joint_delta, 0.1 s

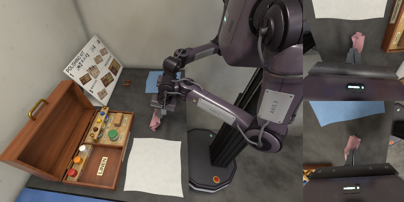R joints -6 12 -37 109 -24 -90 -25, 347 -30 904, 15 -1 -99, -99 5 -15, 2. L joints -15 13 -32 114 29 -87 -88, 354 112 903, 15 -1 -99, 99 -5 15, 2. Torso joints 886. Base. Camera 295 560 1508, 15 -66 -74, -99 -16 -5

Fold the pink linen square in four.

R520564429508523541560502 L458518491513508564508499
